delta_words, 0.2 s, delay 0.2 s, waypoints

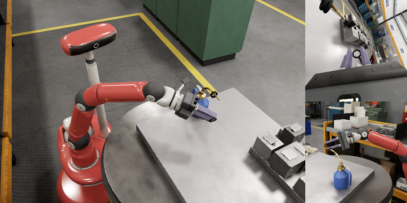R 208 639 622, 91 31 -27, 19 -91 -37, 24. Camera 1706, 0 67 74, 100 0 0

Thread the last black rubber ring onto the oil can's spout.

R right 10 up 20 away 50 tipnear 20 ccw 11 tipleft 2 close 3
